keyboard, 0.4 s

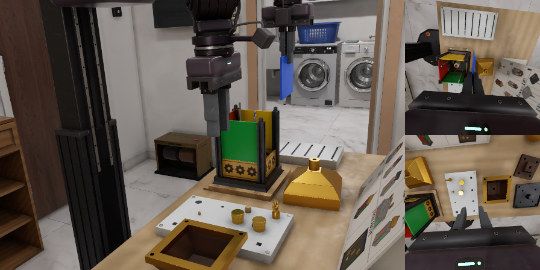R 17 169 595, 0 100 0, -47 0 -88, 28. L 198 91 881, 0 100 0, 88 0 -47, 3. Base. Camera 376, -2 29 96, 100 6 0

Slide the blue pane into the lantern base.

L> a47 f16 s29 x3
